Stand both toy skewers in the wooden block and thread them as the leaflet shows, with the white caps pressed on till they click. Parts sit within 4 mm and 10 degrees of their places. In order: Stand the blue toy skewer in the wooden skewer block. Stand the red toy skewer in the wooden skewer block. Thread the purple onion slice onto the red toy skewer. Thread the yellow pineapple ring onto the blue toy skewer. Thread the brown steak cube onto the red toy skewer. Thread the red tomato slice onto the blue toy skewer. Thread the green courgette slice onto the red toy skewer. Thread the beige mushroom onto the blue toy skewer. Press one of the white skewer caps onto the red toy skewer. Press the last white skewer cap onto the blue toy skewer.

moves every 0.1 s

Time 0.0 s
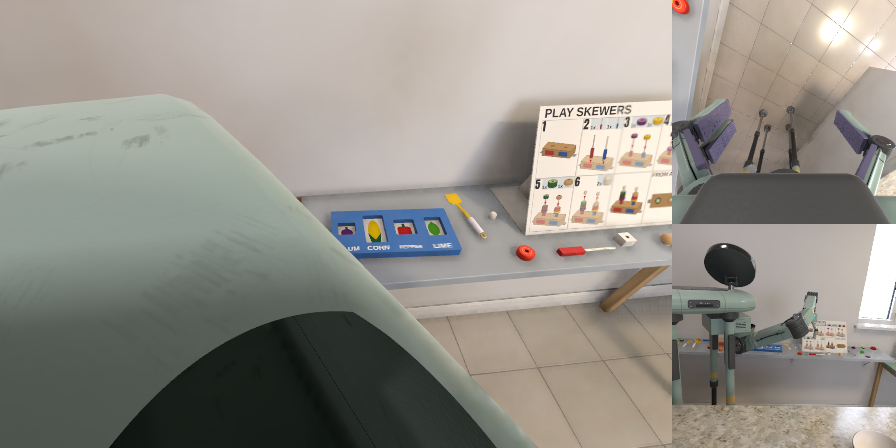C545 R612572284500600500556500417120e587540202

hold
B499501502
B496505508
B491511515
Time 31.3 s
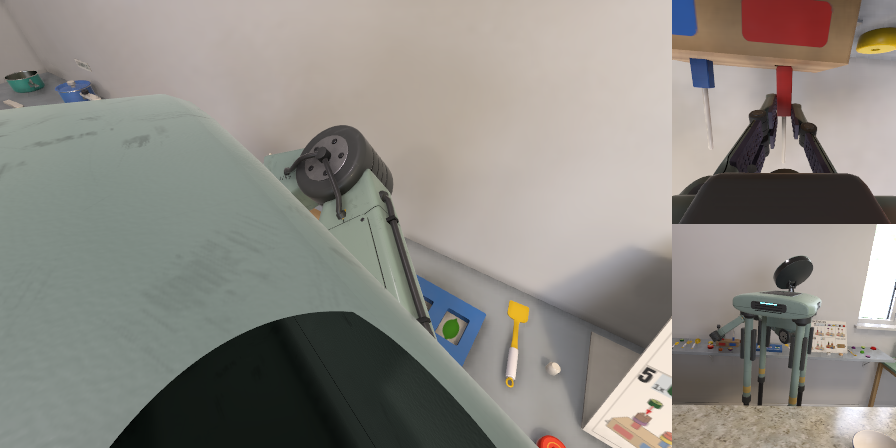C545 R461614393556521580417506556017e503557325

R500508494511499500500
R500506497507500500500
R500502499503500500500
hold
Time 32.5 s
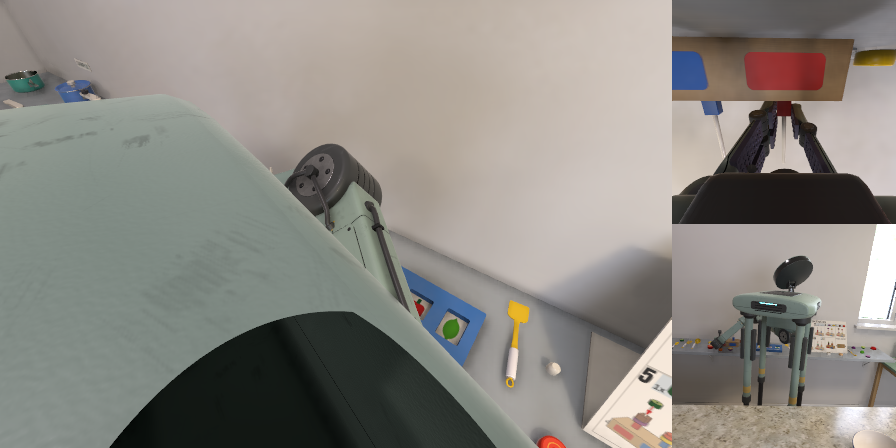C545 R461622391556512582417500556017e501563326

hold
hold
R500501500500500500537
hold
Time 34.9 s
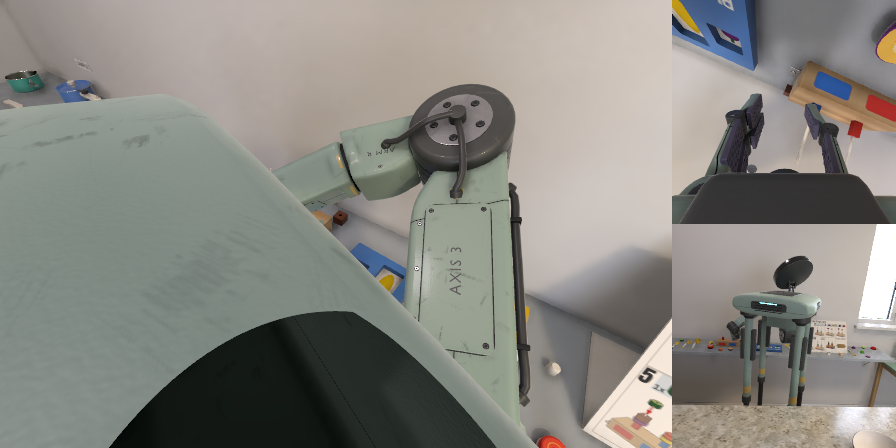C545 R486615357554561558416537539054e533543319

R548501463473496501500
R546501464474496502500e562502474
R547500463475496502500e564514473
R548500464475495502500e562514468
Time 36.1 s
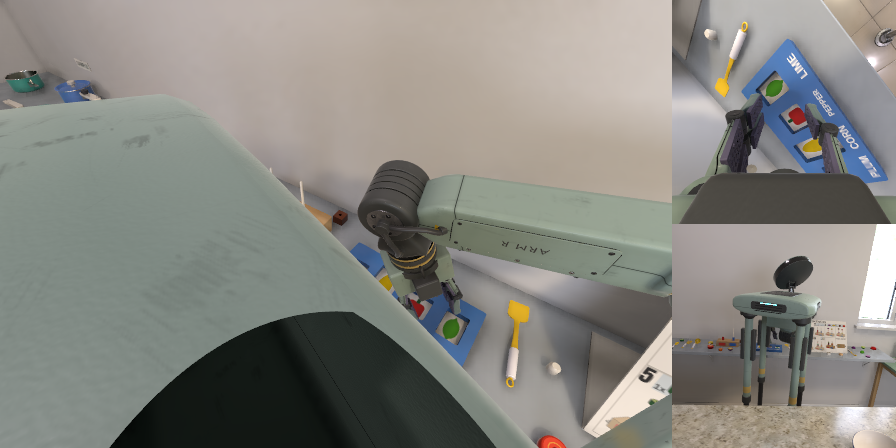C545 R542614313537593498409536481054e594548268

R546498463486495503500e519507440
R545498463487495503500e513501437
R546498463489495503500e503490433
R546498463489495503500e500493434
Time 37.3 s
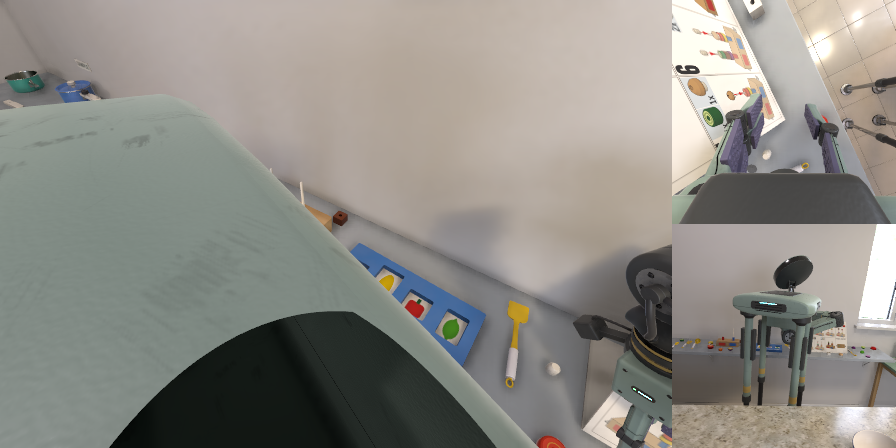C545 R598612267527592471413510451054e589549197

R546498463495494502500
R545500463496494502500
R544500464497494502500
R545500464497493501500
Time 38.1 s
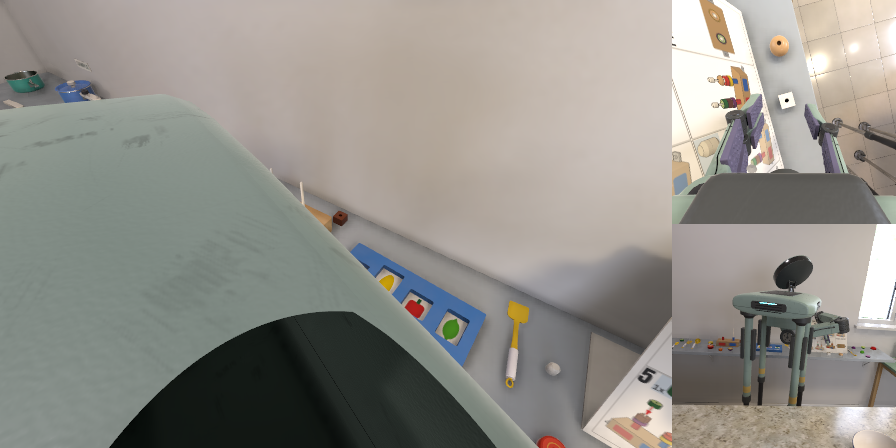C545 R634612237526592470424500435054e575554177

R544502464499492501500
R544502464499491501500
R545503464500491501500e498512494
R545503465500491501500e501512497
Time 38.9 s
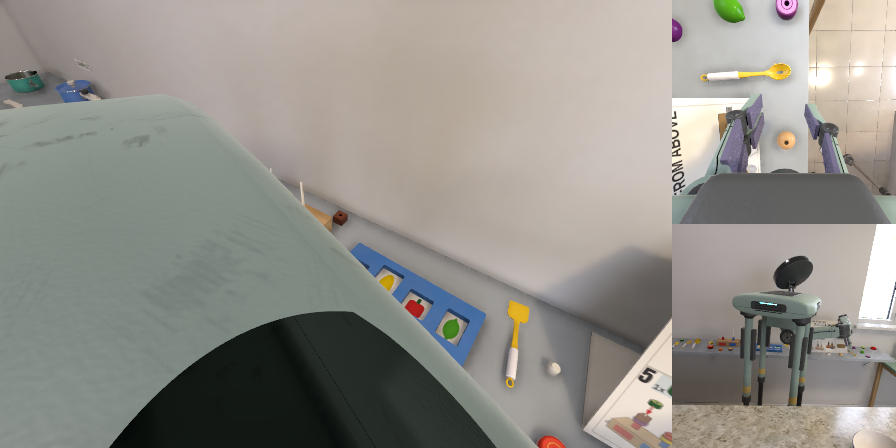C545 R670615206528593477442497419054e575562174

R545505465501490500500
R545505465501490499500
R545506465501490499500
R545505465501489499500
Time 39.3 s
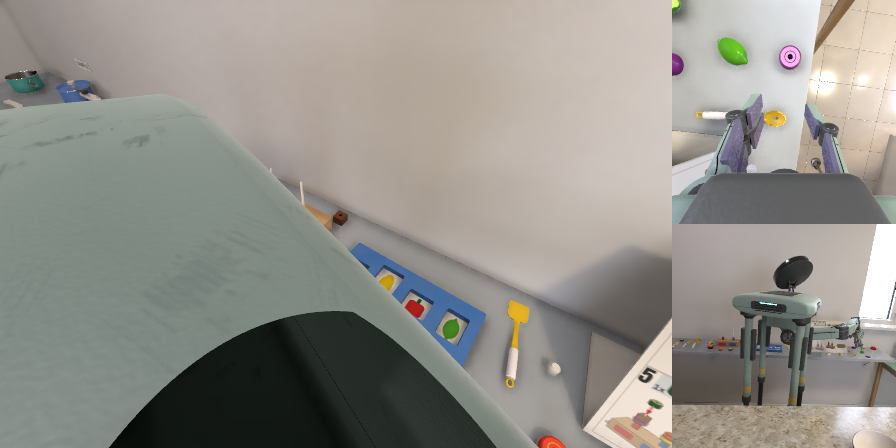C545 R688616191531594482454498411054e581566179

R542505469501490499500
R528504480
R512502495500497498500
hold
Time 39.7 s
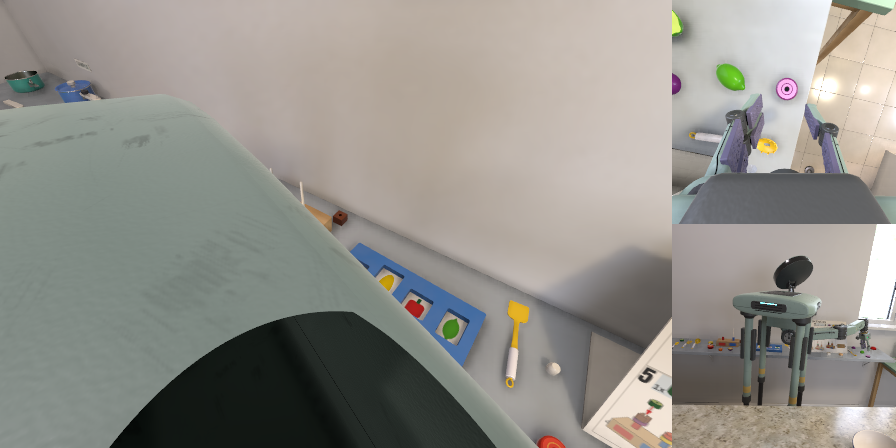C545 R697618183533593486461500408054e588569186

R500500502500500499500
R502501500
R508502495500498500500
R514503490500497500500
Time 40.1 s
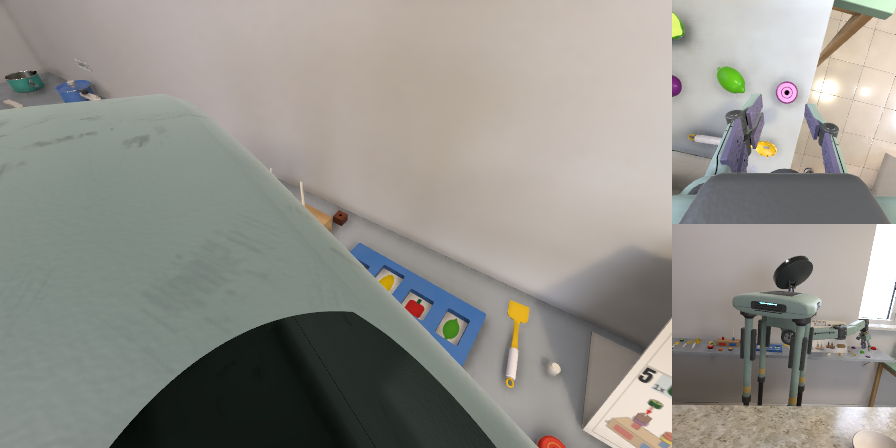C545 R699618182533593487463500407054e588570187

R511503491500498500500
hold
hold
hold
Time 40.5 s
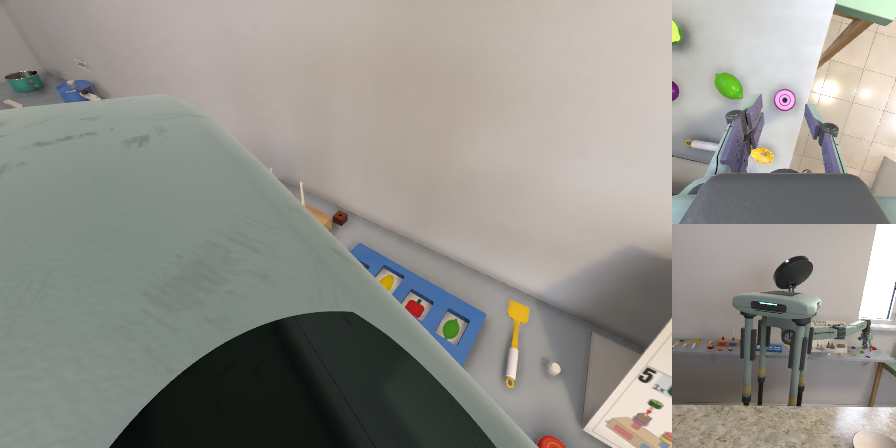C545 R701619180533593487464500407054e591570191

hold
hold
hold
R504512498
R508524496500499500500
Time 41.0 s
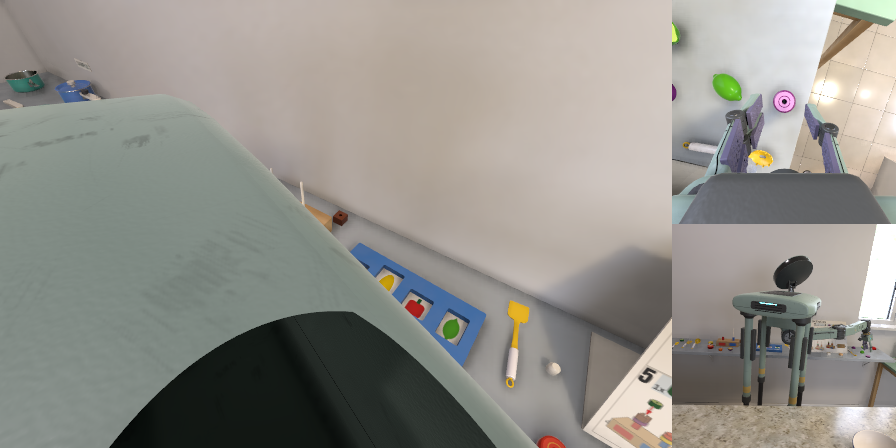C545 R702621180533593487464500407054e592571191

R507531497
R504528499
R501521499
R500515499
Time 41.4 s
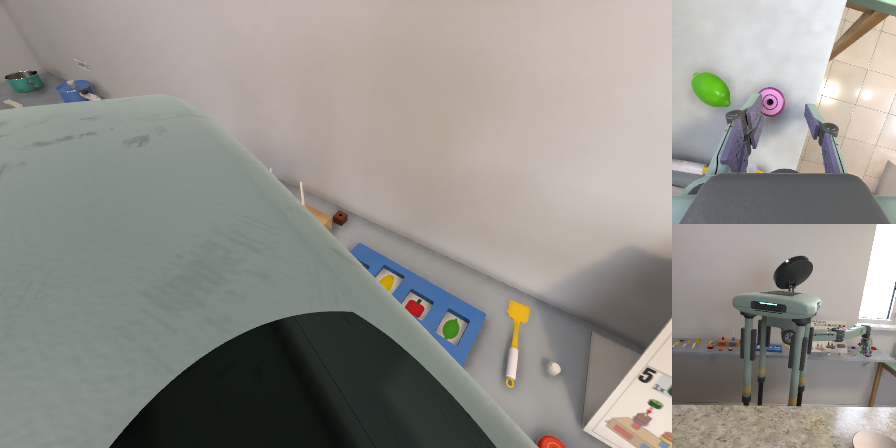C545 R704631179533593487465500406054e593577194

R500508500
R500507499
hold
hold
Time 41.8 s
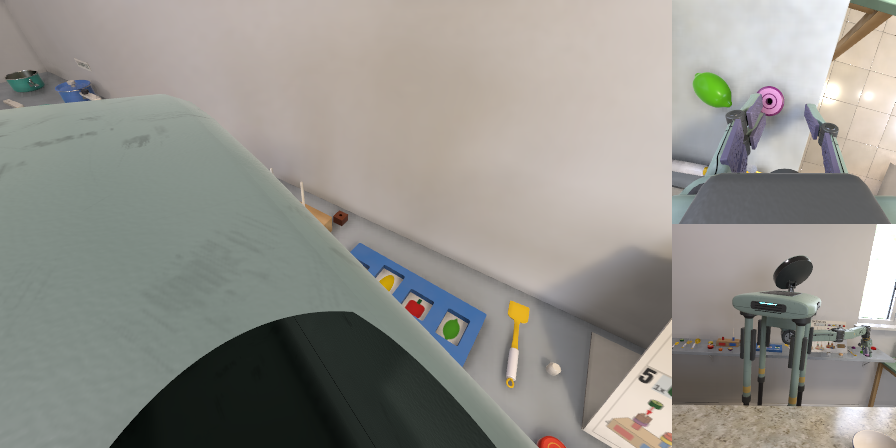C545 R704632180534593488465501406054e593577193

R499495498
R499484498
R500473499
R500471501
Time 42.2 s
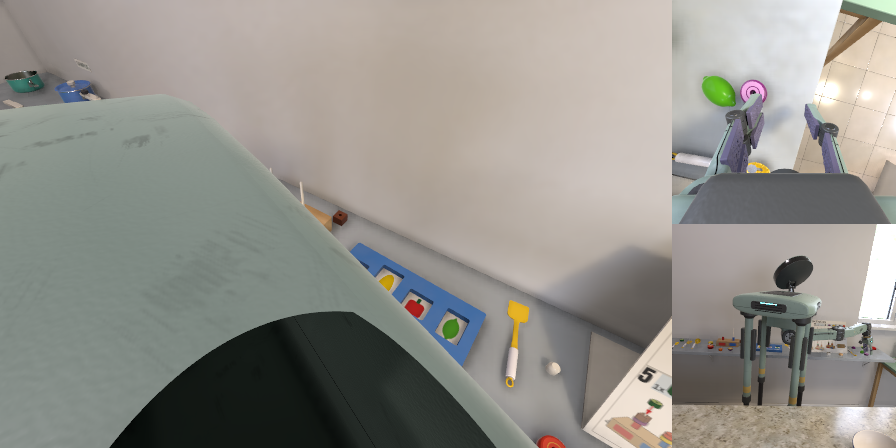C545 R704625179534593487465500406054e593574194

R501478503500500500500
R504487506
R507493511
R509495515
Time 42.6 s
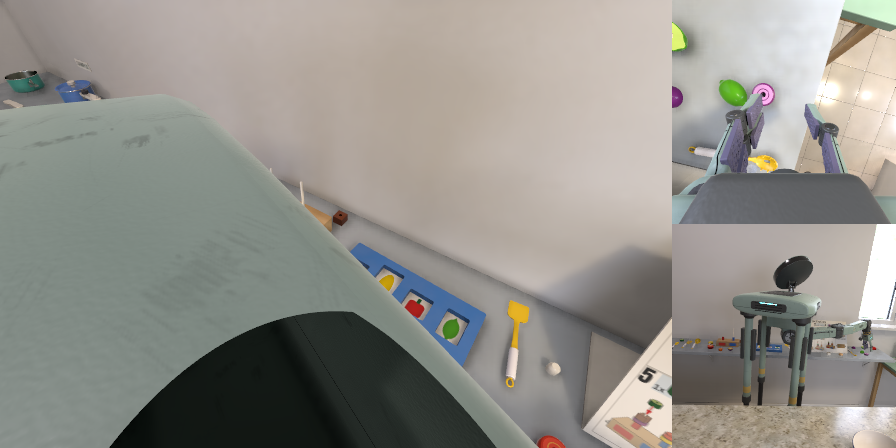C545 R706619182534593488465500406054e595571198

R507496511
R503498504
hold
hold
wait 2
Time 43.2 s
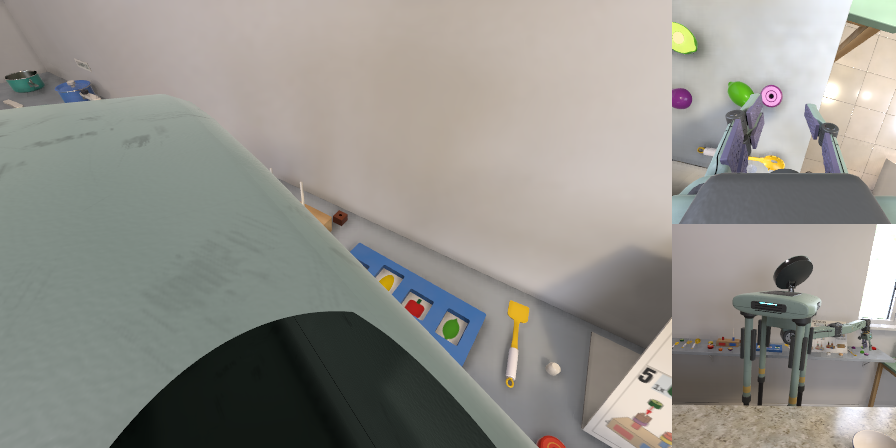C545 R707619184534593487465500406054e597571202

hold
R497500501503507501500
R492499503507516501500
R488498506509523502500
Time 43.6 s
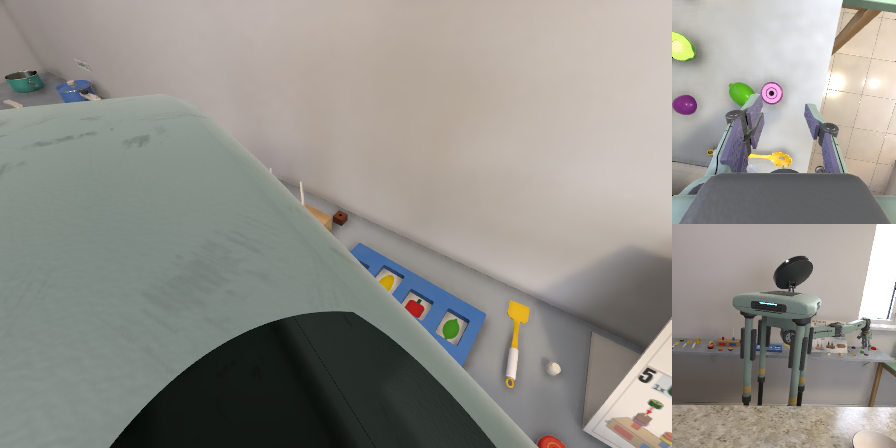C545 R705618185531594489452505413054e597570202

R486497505510527503500
R485497507511530504500
R485498507511530504500
R485499507510530504500
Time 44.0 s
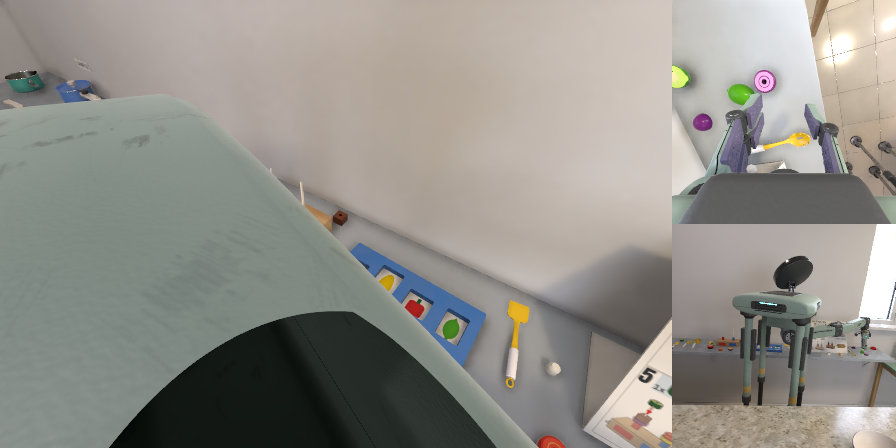C545 R699617188522597492420513441054e596569201

R485499507509531505500
R485498508508531505500
R485498508507531506500
R484499507506531506500
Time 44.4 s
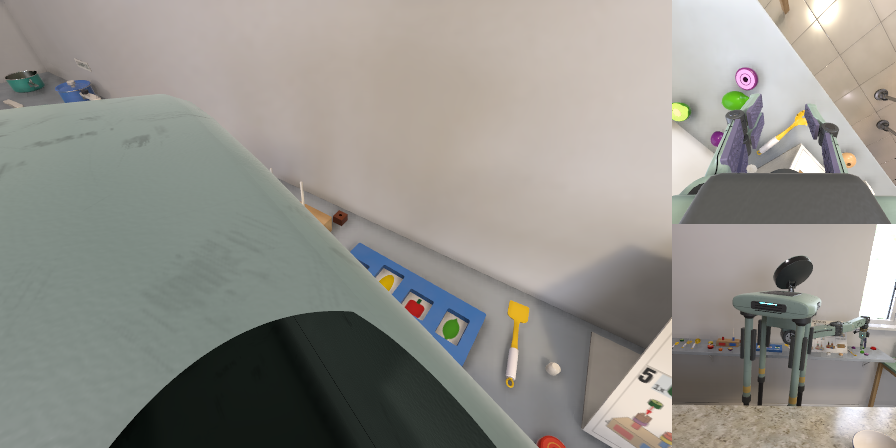C545 R693617191512599495402511482054e596568201

R484499508506531506500
R484498506505530506500
R484497506505529506500
R487498506503524505500
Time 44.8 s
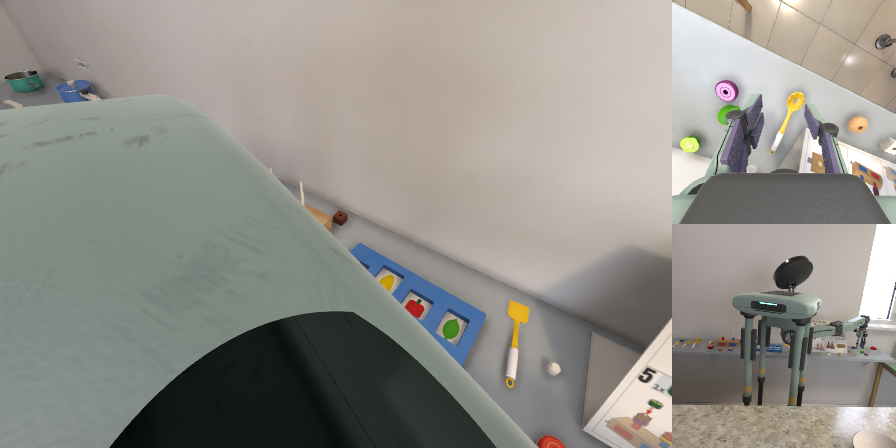C545 R687616193503600499403503524054e596568201

R490499504502518504500
R495500502501510502500
hold
R500500500
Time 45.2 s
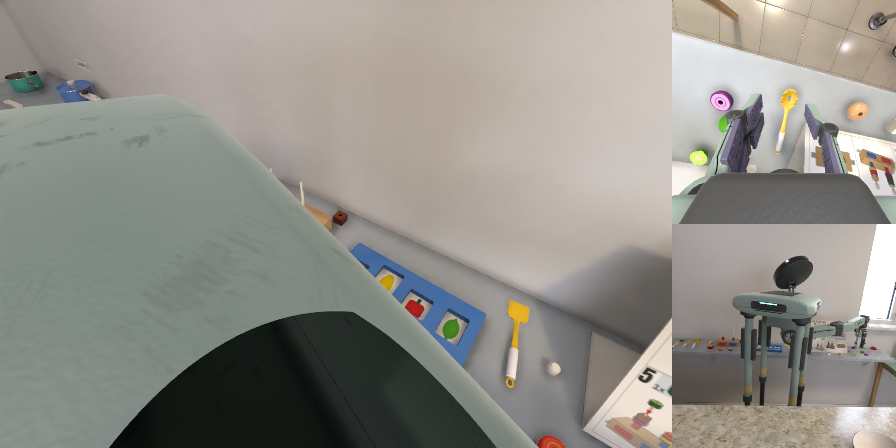C545 R685616194500600500407501536054e595567199

hold
hold
B505495500
B513486500
B523476500
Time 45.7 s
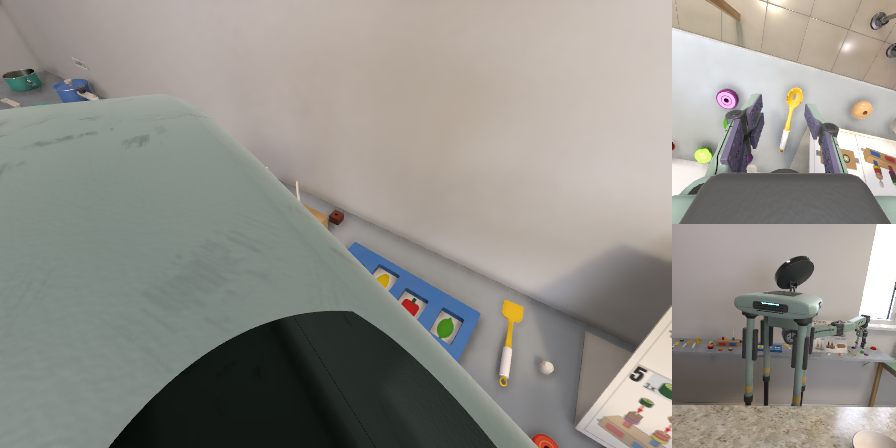C545 R685615194501600500407501536054e594567200

B530468500
B533465500
B533465500
B528470500
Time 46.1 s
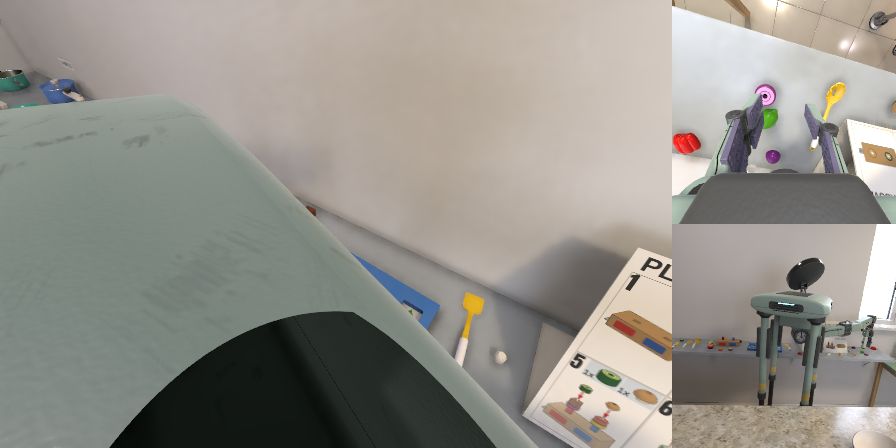C545 R685616194500600500407500536054e593567200

B521477501
B511488501
R499498500500500500500
hold
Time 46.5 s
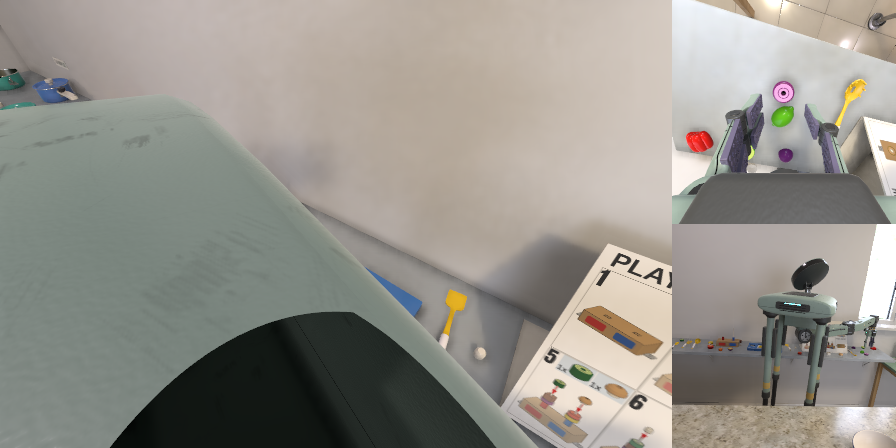C545 R685616194500600500407500536054e596567200

hold
hold
R500501500
hold
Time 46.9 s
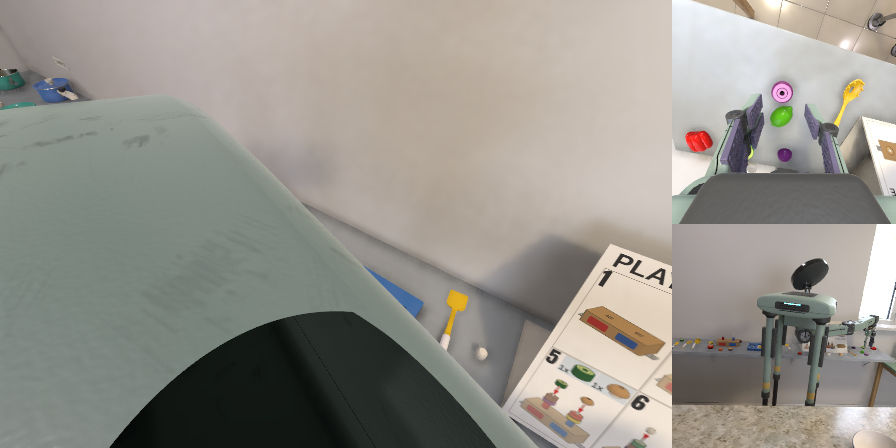C545 R685616194500600500407500536054e596567200

hold
hold
hold
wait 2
R501511499
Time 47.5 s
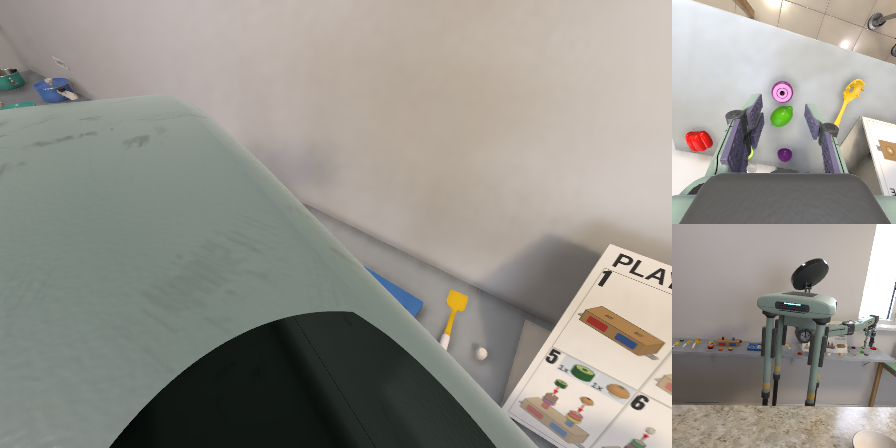C545 R685616194500600500407500536054e595567200

R502522499
R502530499
R501530499
R501527498
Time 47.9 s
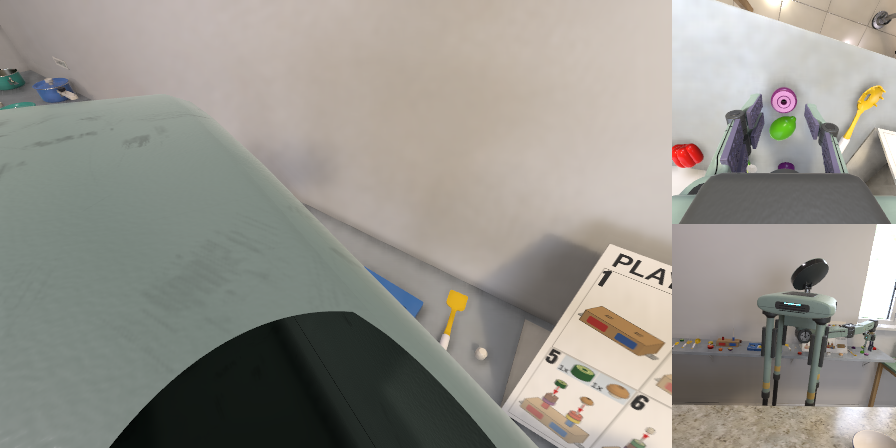C545 R685628194500600500407500536054e596573199

R500524499
R500517500
R500513500
hold
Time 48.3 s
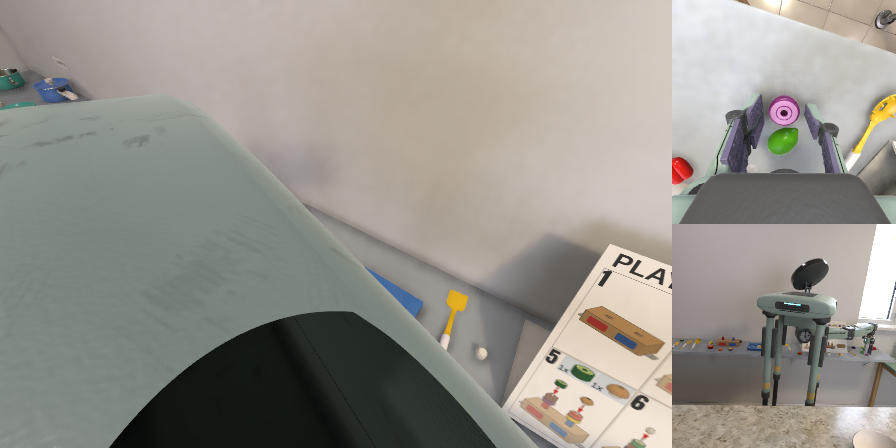C545 R686634193500600500407500536054e595577198

hold
R500500500
hold
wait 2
R500500500500500500460
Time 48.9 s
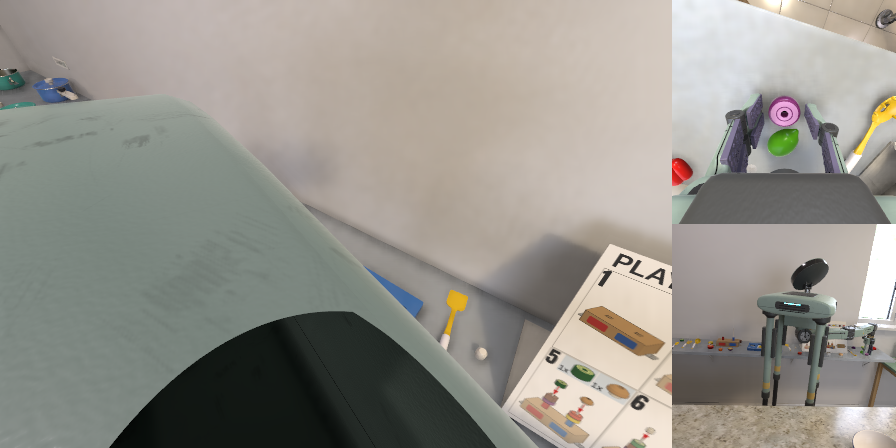C545 R686635193500600500407500536054e595577198

R500500500500500500460
R500500500500500500460
R500500500500500500460
R500500500500500500460
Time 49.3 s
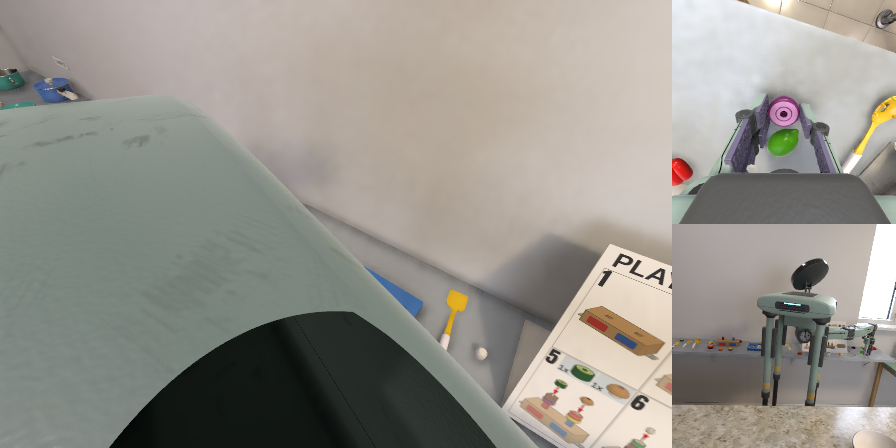C545 R686635193500600500407500536038e595577198

R500500500500500500490
R500500500500500500490
R500500500500500500490
hold
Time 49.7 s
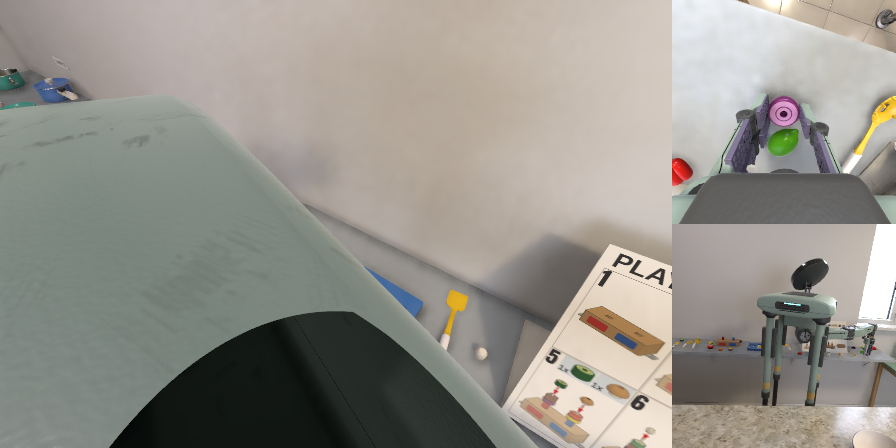C545 R686635193500600500407500536038e595577198

hold
R500494500
R500483500
R500475501
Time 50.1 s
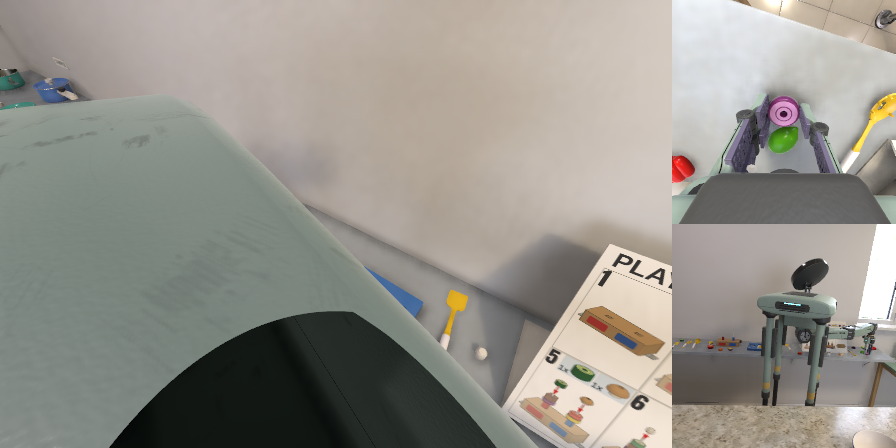C545 R686632193500600500407500536037e595576198

R500474501
R496477503
R490477507500499500500
R481475514
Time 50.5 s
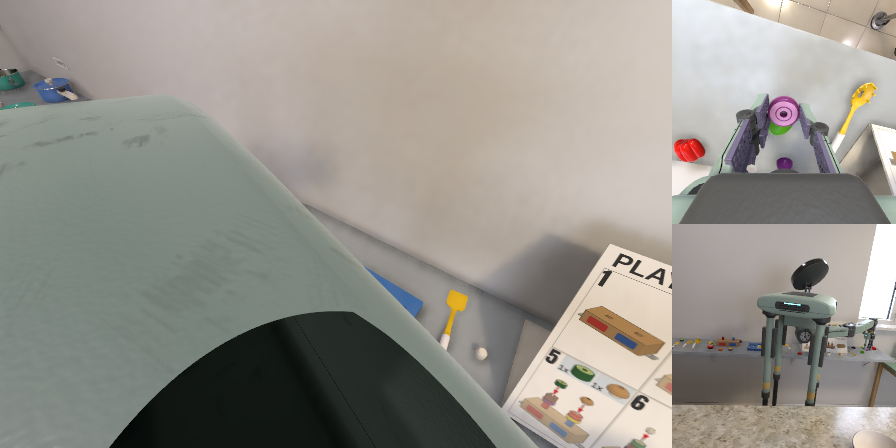C545 R684622195500600499407501536037e594570196

R472473521501499500500
R464476526501498501500
R459483528
R456490530501498501500
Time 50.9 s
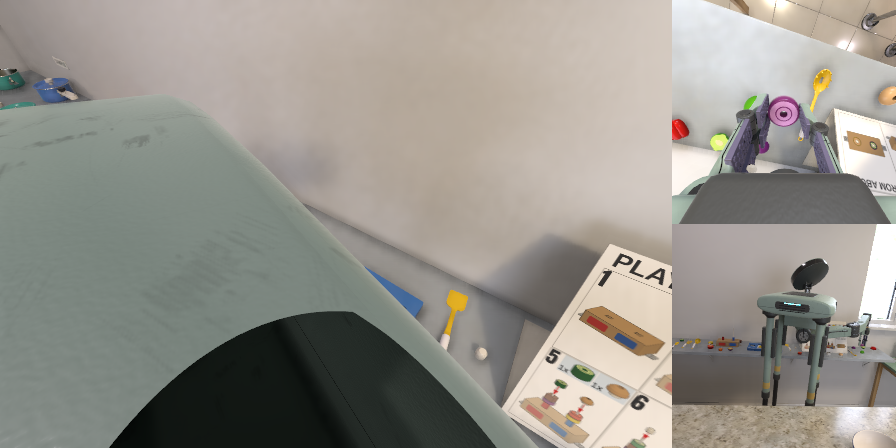C545 R671612205501600499406501533037e584566182

R455496529
R455497529501498502500
R457495527501498502500
R462492523501498501500
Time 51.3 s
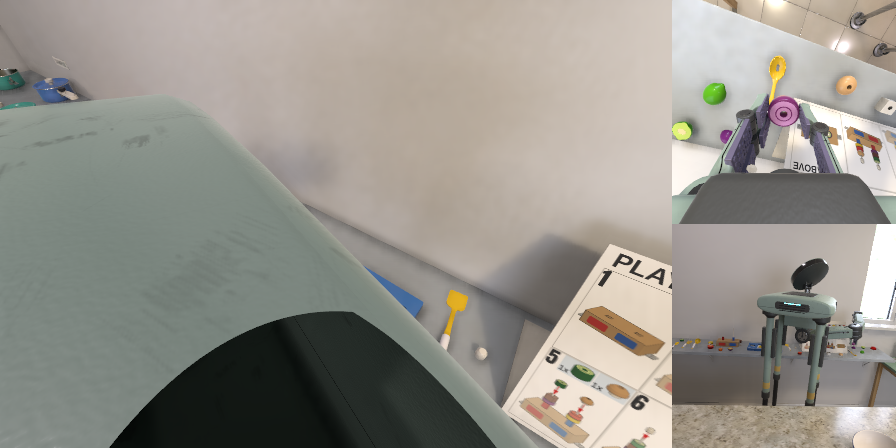C545 R653610216501600499405501531037e574564173

R471491517
R481493511501499501500
R492497505
hold
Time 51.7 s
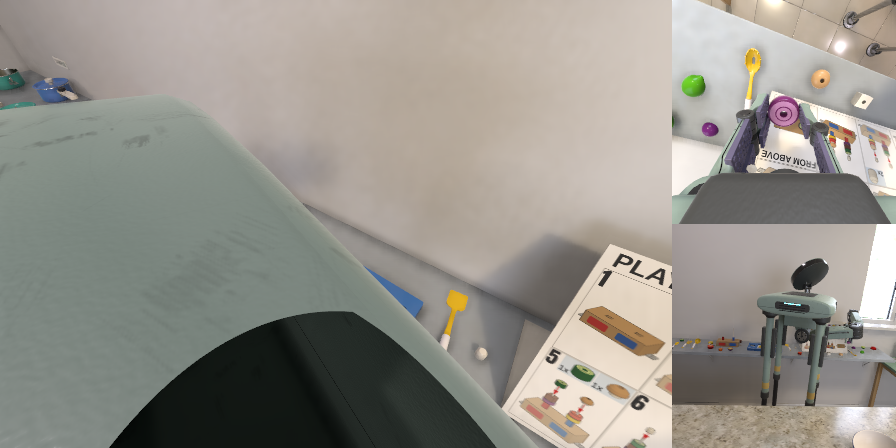C545 R644608221501600500404501530037e571563170

hold
hold
hold
B499501500
B498505500
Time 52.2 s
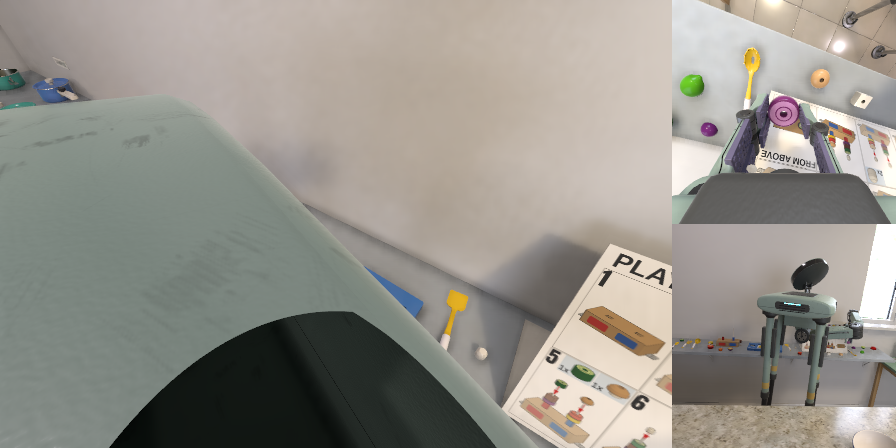C545 R644608221500600500404500530037e571563170

B496510500
B494516500
B492521500
B490526500
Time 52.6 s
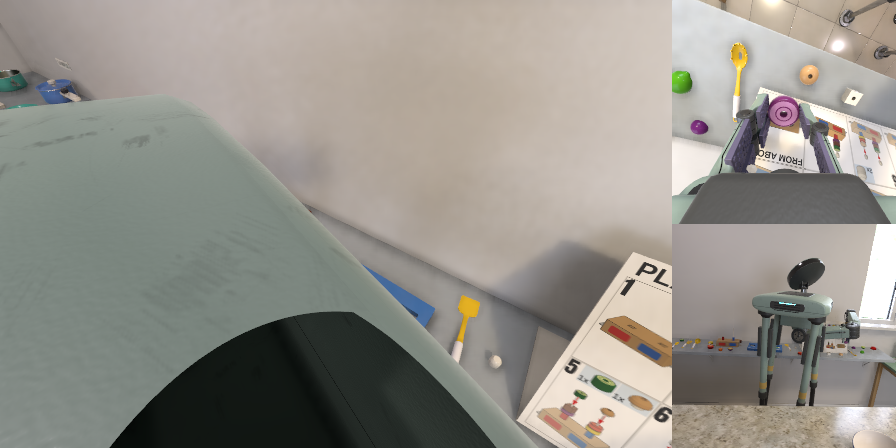C545 R644608221500600500404500530037e572563169

B489530500
B487534500
B486537500
B485541500
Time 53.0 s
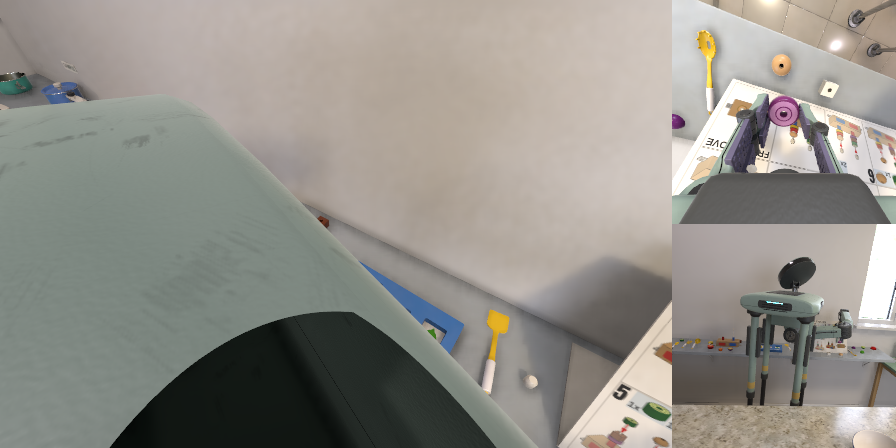C545 R644608221500600500404500530037e573563169

B484543500
B483545500
B483545500
B483545500
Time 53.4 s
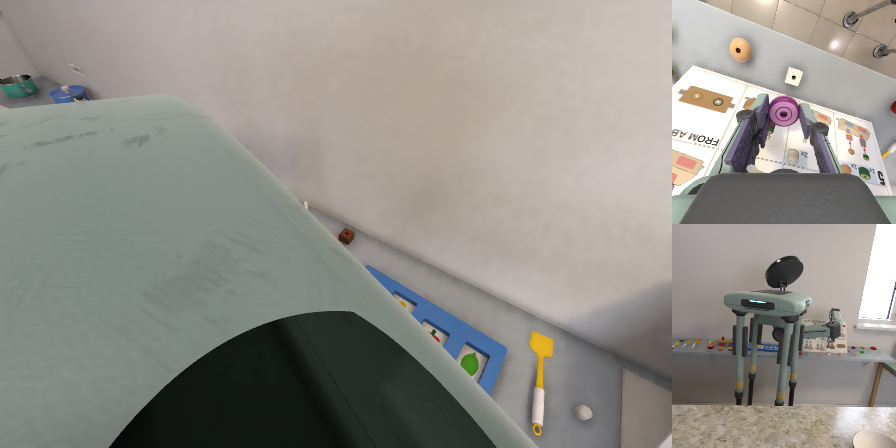C545 R644608221500600500404500530037e573563169

B483546500
B484544500
B484543500
B485539500
